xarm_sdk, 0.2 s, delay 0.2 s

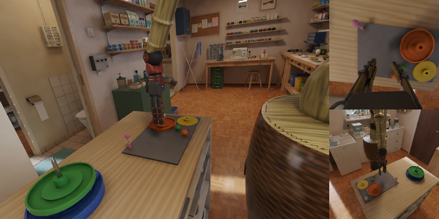R 595 -130 139, 0 1 -100, 31 -95 -1, 50. Base. Camera 174 428 458, 53 -76 -37, -84 -54 -10
arm.set_servo_cartesian([594.7, -129.5, 138.6, -179.3, 0.0, 18.0])
arm.set_gripper_position(324)
base.move(0.0, 0.0, 0.0)

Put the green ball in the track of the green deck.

arm.set_servo_cartesian([574.6, -217.6, 101.0, -179.9, 0.0, 11.5])
base.move(0.2, -0.1, 0.0)
